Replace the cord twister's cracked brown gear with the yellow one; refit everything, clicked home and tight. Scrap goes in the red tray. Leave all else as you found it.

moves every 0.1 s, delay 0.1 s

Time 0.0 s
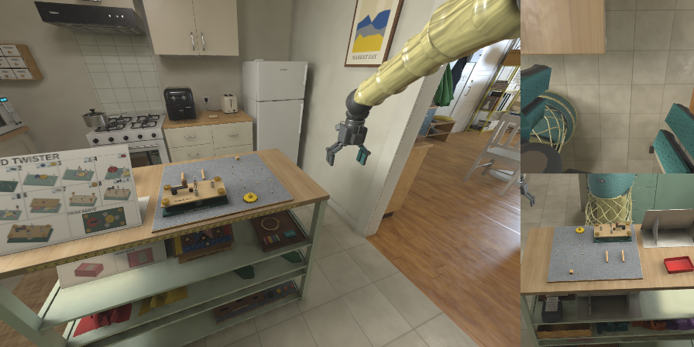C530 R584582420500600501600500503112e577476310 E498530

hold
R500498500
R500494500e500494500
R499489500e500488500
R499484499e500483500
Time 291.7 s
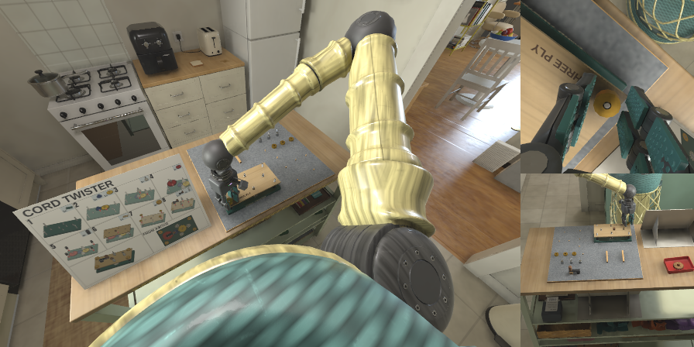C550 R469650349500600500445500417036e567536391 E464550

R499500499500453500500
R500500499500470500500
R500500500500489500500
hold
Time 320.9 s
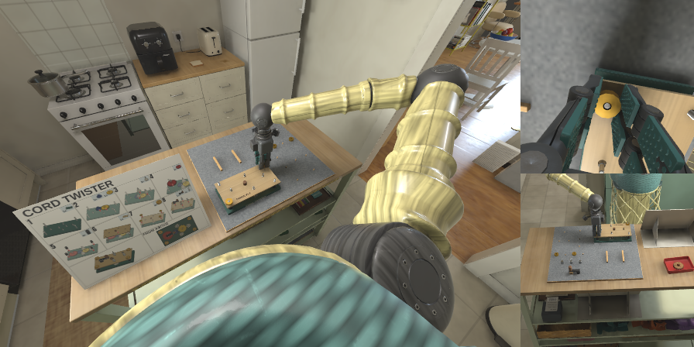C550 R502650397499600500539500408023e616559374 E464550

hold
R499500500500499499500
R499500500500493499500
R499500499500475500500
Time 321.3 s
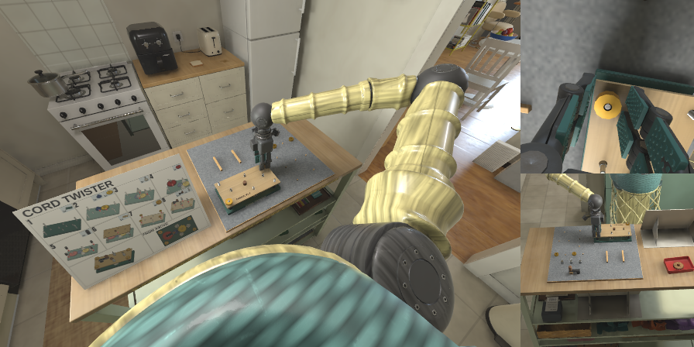C550 R502650397499600500541500409036e616559374 E464550

R499499499500458500500
R500499499500451500500e500501500
R500499500500450500500
R500500500500450500500
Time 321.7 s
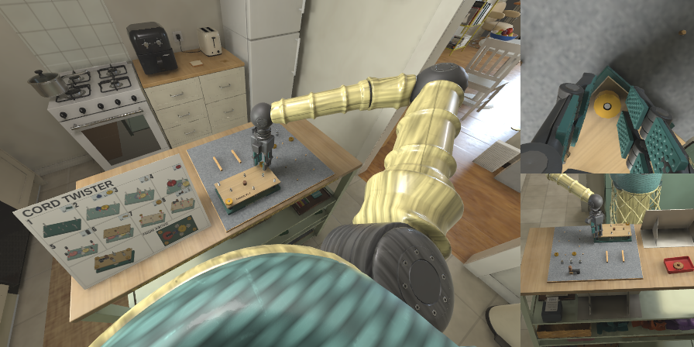C550 R502649397499600500586500450036e616558374 E464550

R499500500500451500500
R499500499500451500500e501502500
R500499499500451500500
R500499499500450500500
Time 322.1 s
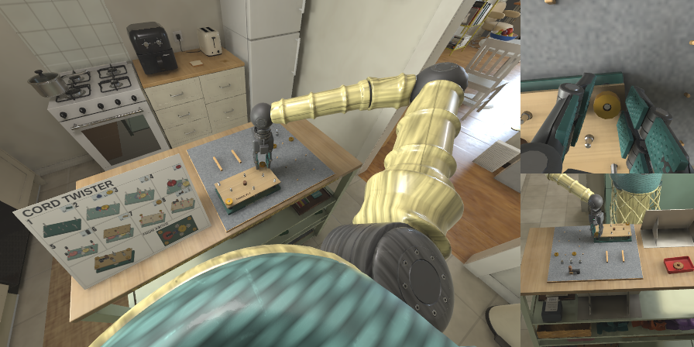C550 R502650397500600500597500523036e616558374 E464550

R499499500500450501500
R499500500500451500500e501502500
R500500499500451500500
R500500499500450500500
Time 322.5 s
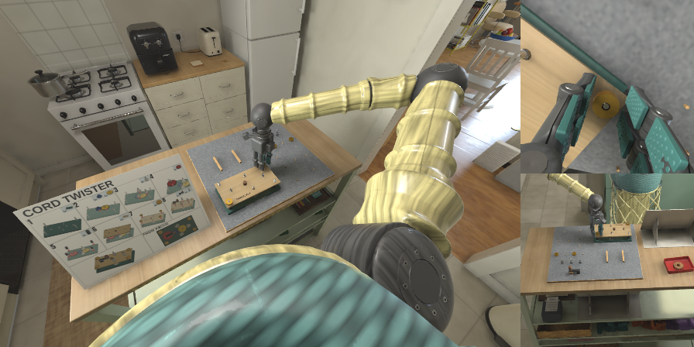C550 R502650397499600500555500584036e616559374 E464550

R500499499500450500500
R499499499500450500500e500500500
R499499500500451500500
R500500500500451500500
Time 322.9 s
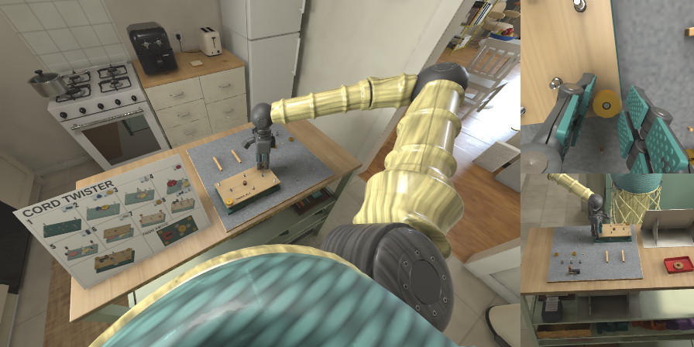C550 R502649397499600500482500598036e616558374 E464550

R500500500500450500500e501501500
R500500499500451500500
R500500499500451500500
R499499499500450501500e501500499
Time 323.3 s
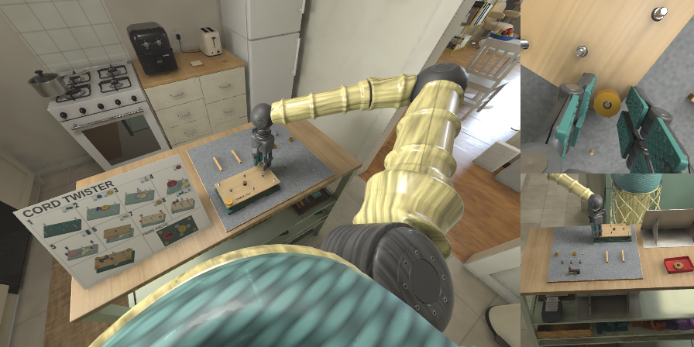C550 R502650397499600500419499559036e616558374 E464550

R499499500500450501500
R500499500500451500500
R500499500500451500500e501501500
R499500499500451500500
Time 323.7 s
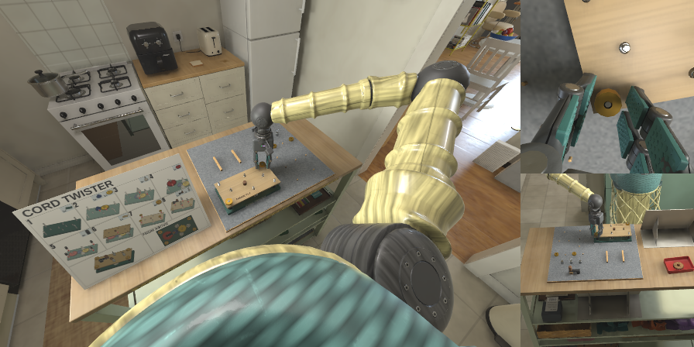C550 R502649397499600500401499487036e615557374 E464550

R500500499500450500500
R500499500500451500500e500501500
R499499500500464500500
R499500499500484500500
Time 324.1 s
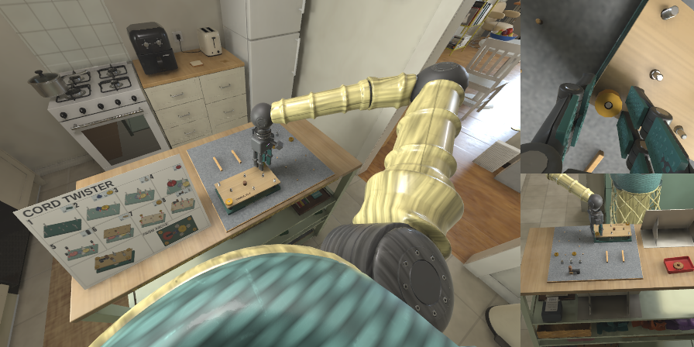C550 R502650397499600500434500424036e616558374 E464550

hold
hold
R500500500500500500464
hold
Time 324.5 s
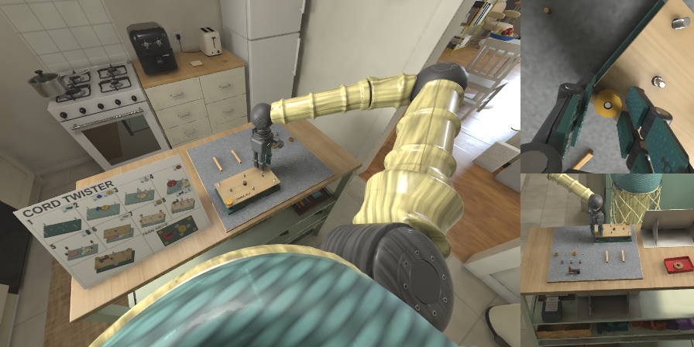C550 R502650397499600500441500420036e615558374 E464550

hold
hold
hold
R500499500501514500500
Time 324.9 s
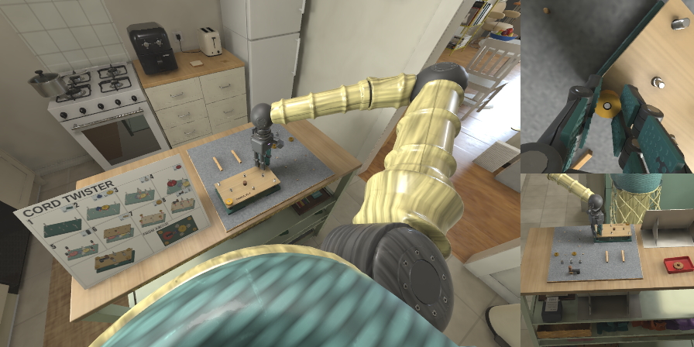C550 R502650397499600500441499419023e615558374 E464550

R500499500501534500500
R500499500500546500500
R500499500500549500500e499502500
R500499500501550499500
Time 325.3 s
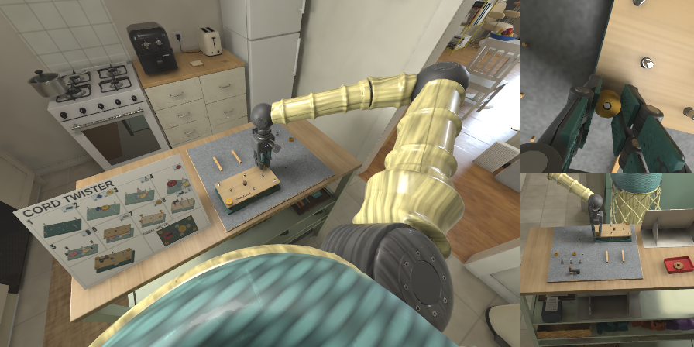C550 R502650397499600500408499460023e616558374 E464550

R500499500500550499500
R500499500500550500500e499502500
R500499500500550499500
R500499500500549499500
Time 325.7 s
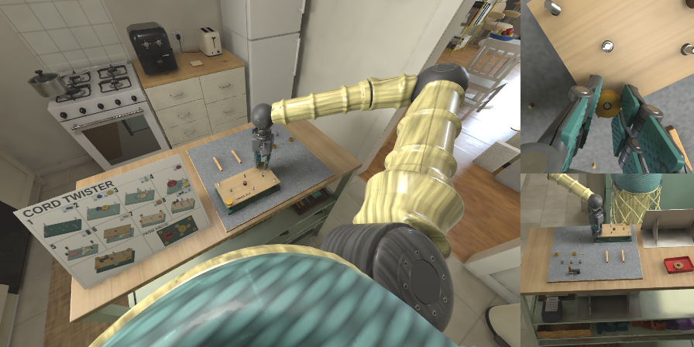C550 R502650397499600500406499534023e616558374 E464550

R500499500500550499500e501501500
R500499500500550499500
R500499500500549499500
R500499500500549499500
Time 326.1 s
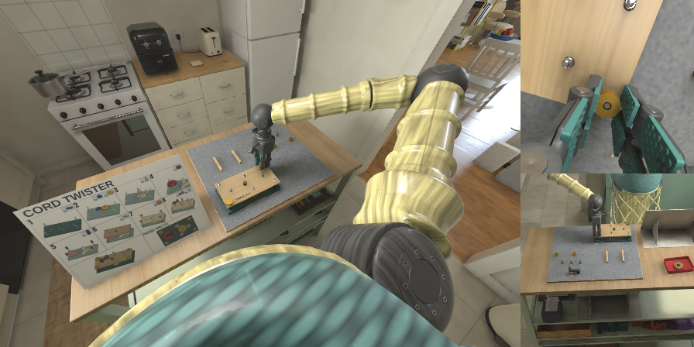C550 R502650397499600500455499590023e616559374 E464550

R500499500500550499500e498501501
R500499500500550499500
R500499500500549500500
R500499500500549500500e499501500
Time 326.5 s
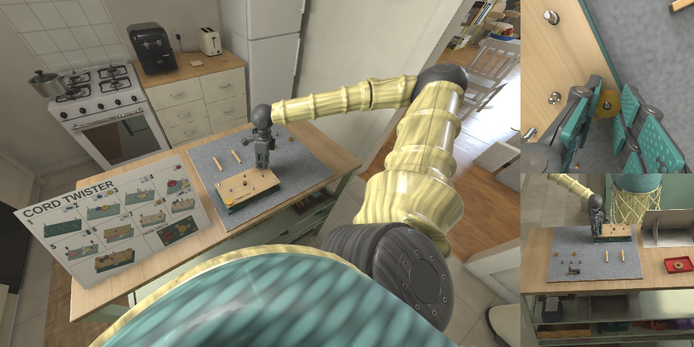C550 R502650397499600500529500596023e616559374 E464550

R500499500500550499500
R500499500500550500500
R500499500500549500500e499501500
R500499500500549500500
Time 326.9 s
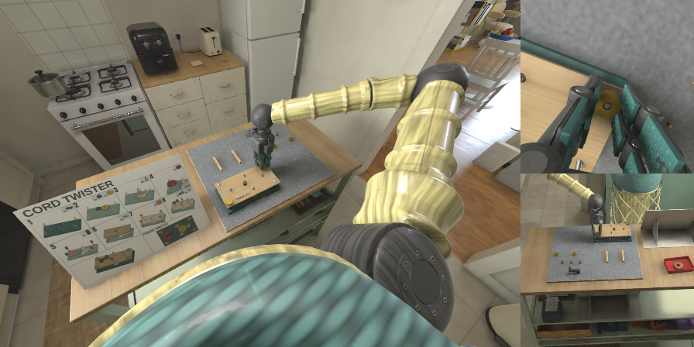C550 R502650397499600500587501549023e616558374 E464550

R500499500500550500500
R500499500500550500500e500502500
R500499500500549500500
R500499500500549500500
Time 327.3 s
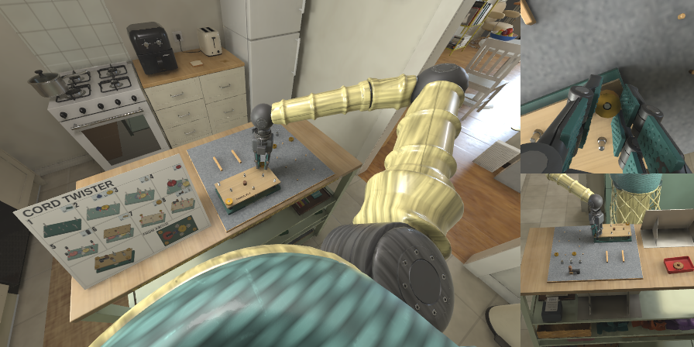C550 R502650397499600500597501476023e616559374 E464550

R500499500500550500500e499501500
R500499500500550500500
R500499500500546500500
R500499500500529500500
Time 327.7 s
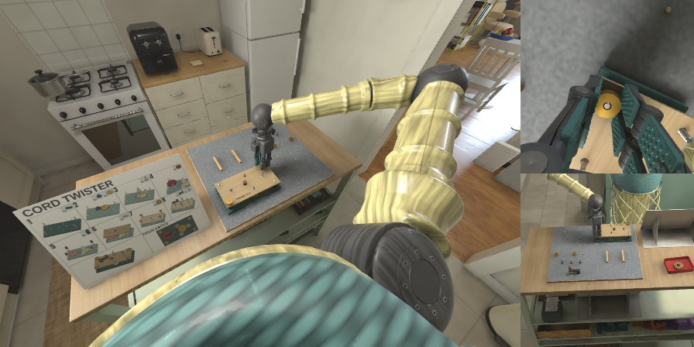C550 R502650397499600501555501416023e616559374 E464550

R500499500500510500513
hold
hold
hold
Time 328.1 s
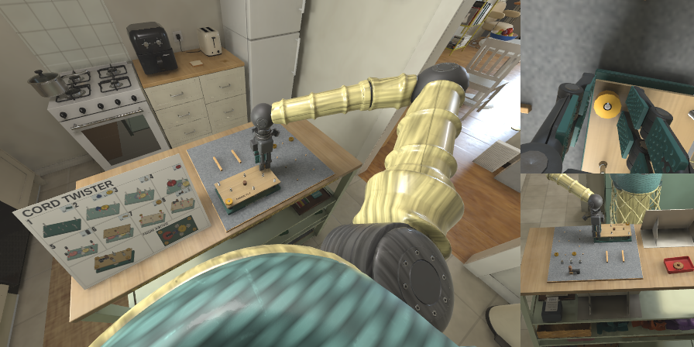C550 R502650397499600501539501408036e616558374 E464550

R499499499500496500500
R499499500500479500500e501502500
R499500500500460500500
R500500499500452500500
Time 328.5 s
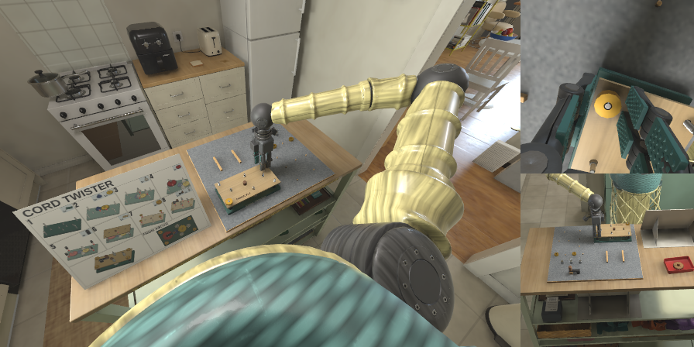C550 R502650397499600500559501419036e616559374 E464550

R500500499500450500500e500501500
R500500499500451500500
R499500500500451500500
R499499500500450500500e500500500
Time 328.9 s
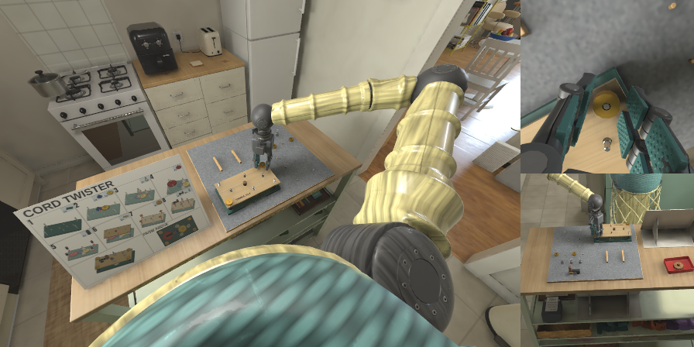C550 R502650397499600500598501481036e616559374 E464550

R499499499500450500500
R500499499500450500500
R500499500500450500500e501500500
R500500500500451500500
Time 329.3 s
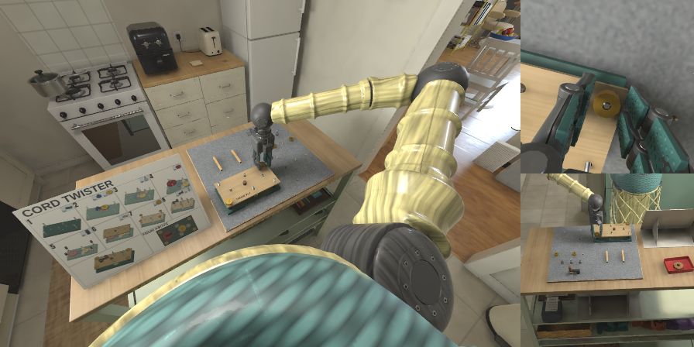C550 R502649397499600500584501555036e616558374 E464550

R500500500500451500500
R499499499501451500500
R499499499501451500500e500502500
R499500499500450500500
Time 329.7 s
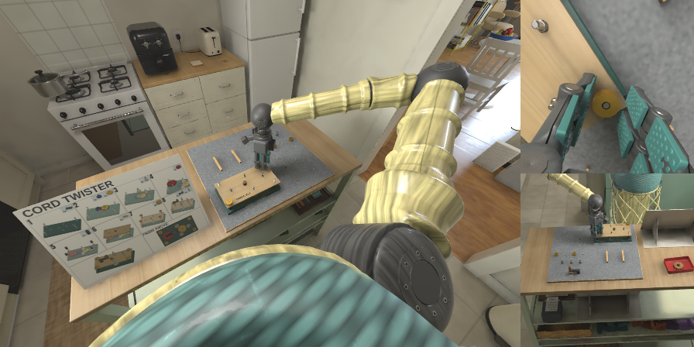C550 R502650397499600500524500597036e616558374 E464550

R500500500500450500500
R500499500500450500500
R500499499500451500500e500501500
R499500499500451500500
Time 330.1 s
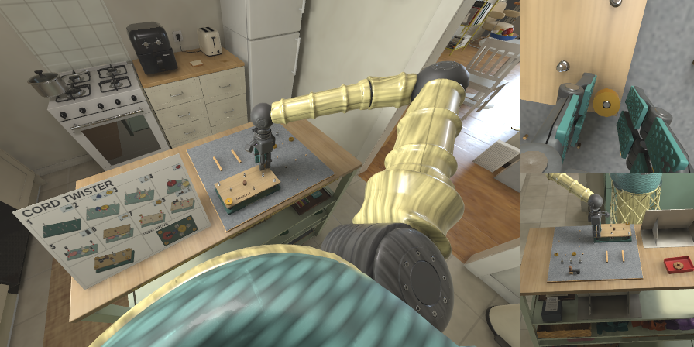C550 R502650397499600500450499587036e615558374 E464550

R500500499500451500500
R500500500500450500500e502501499
R499499500500450500500
R499499499500451500500
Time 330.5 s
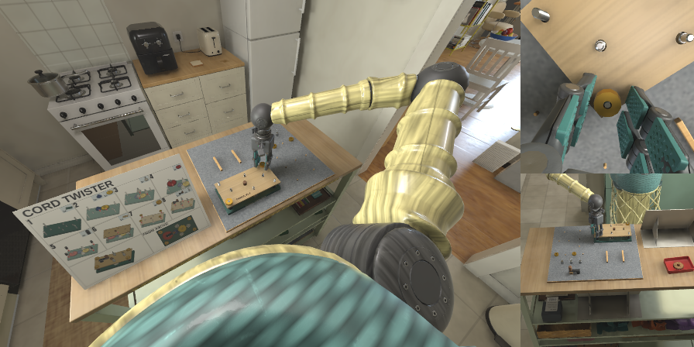C550 R502650397499600500404499529036e616558374 E464550

R499499499500451500500e501501500
R500500499500450500500
R500500500500450500500
R500500500500451500500
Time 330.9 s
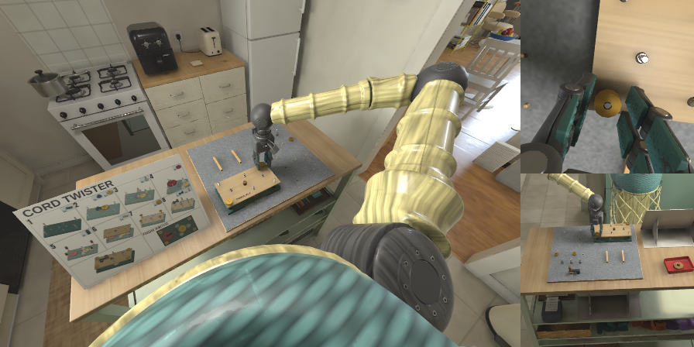C550 R502650397499600500411500455036e616558374 E464550

R499499499500460500500e501503500
R499499499500480500500
R500500500500495500500
hold
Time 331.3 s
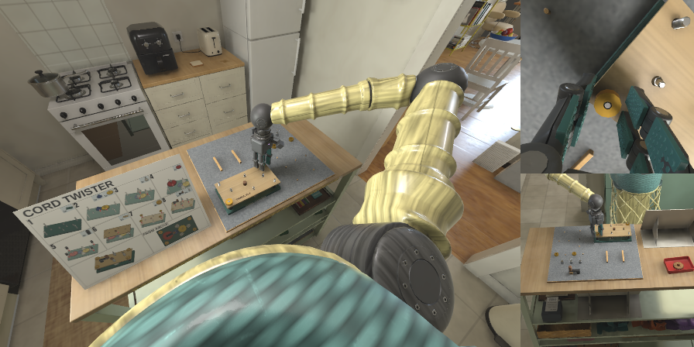C550 R502650397499600501440500420036e616559374 E464550

hold
R500499499500500500464
hold
hold
hold
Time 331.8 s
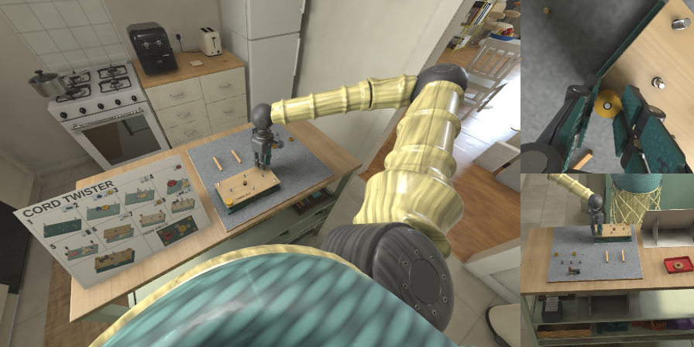C550 R502650397499600500441500419025e616559374 E464550

R500500500500510500500
R500500500500530500500
R500500500500544500500
R500500500500549500500
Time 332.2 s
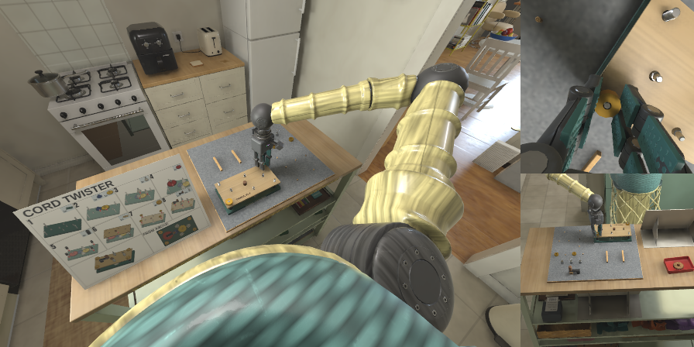C550 R502650397499600500425499433023e616558374 E464550

R500500500500550499500e498501501
R500500500500550499500
R500500500500549500500
R500500500500549500500
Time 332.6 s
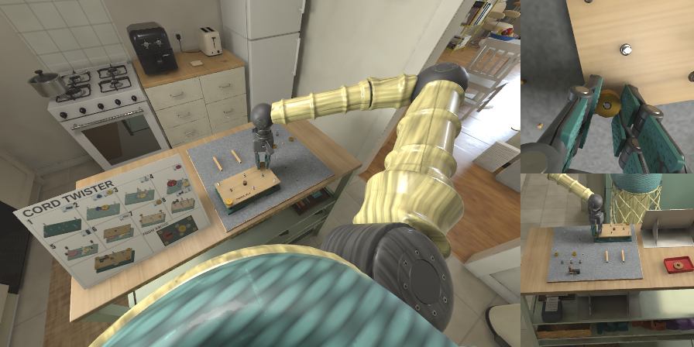C550 R502650397499600500400499503023e616558374 E464550

R500500500500550499500e498501501
R500500500500550499500
R500500500500550499500
R500500500500549499500e499501501
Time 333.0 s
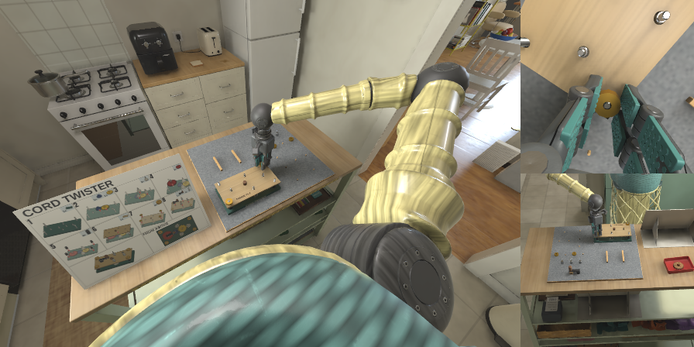C550 R502650397499600500429499571023e616558374 E464550

R500500500500550499500
R500500500500550500500
R500500500500549500500e499501500
R500500500500549499500
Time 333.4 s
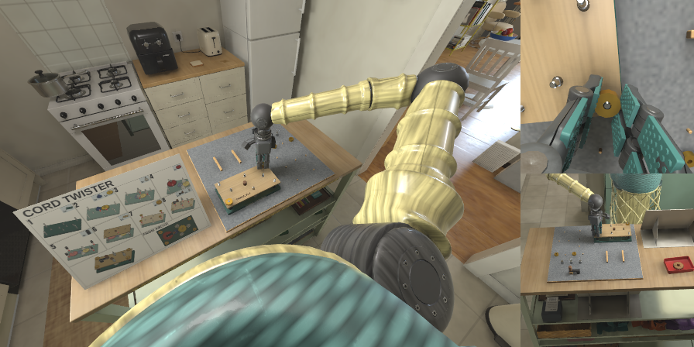C550 R502650397499600500498500600023e616558374 E464550

R500500500500550499500
R500500500500550500500e500501500
R500500500500550500500
R500500500500549500500
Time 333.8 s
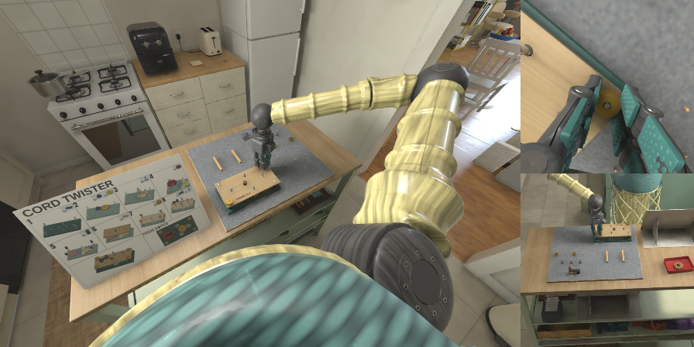C550 R502650397499600500567500574023e616558374 E464550

R500500500500549500500e499502500
R500500500500549500500
R500500500500550500500
R500500500500550500500e500501500
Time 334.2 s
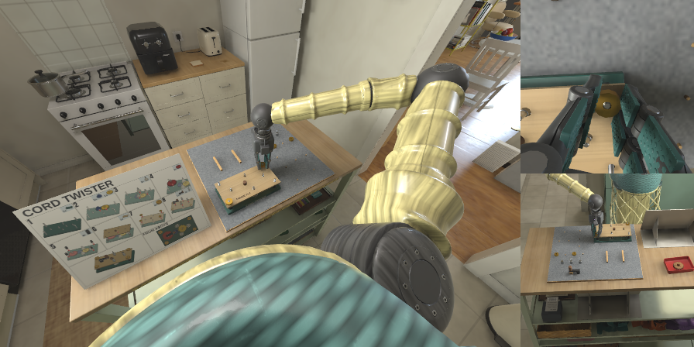C550 R502650397499600500600501508023e616558374 E464550

R500500500500549500500
R500500500500549500500
R500500500500550500500e500501500
R500500500500548500500
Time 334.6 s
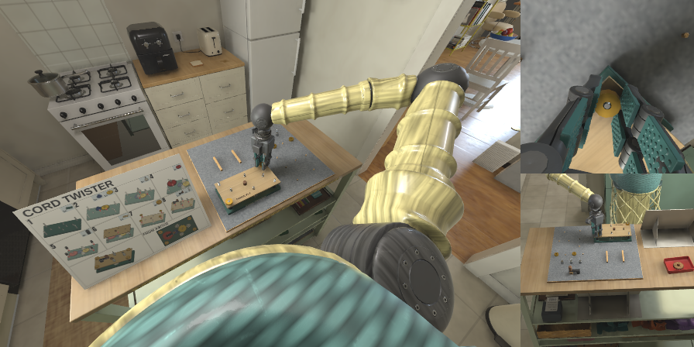C550 R502650397499600500578501437023e616558374 E464550

R500500500500533500500
R500500500500513500513
hold
hold
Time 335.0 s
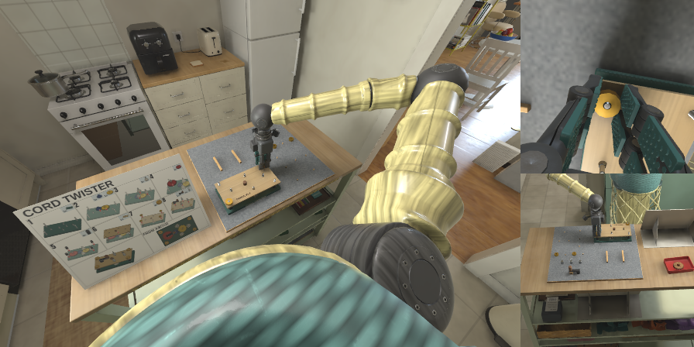C550 R502650397499600501539501408028e616559374 E464550

hold
R499499499500498500500
R499499499500482500500
R499500500500463500500e498502501
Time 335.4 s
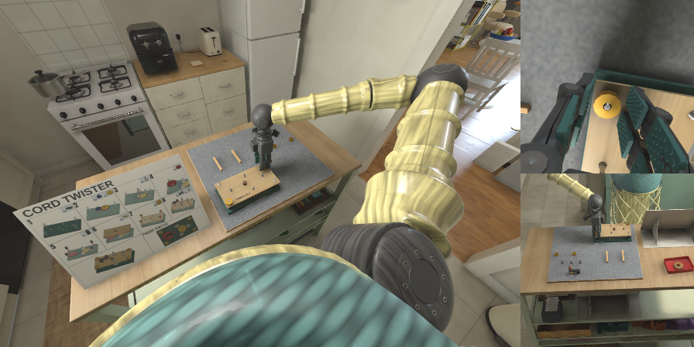C550 R502650397499600501540501408036e616559374 E464550

R500500500500453500500
R500500500500451500500
R499499499500450500500e500500500
R499499499500450500500
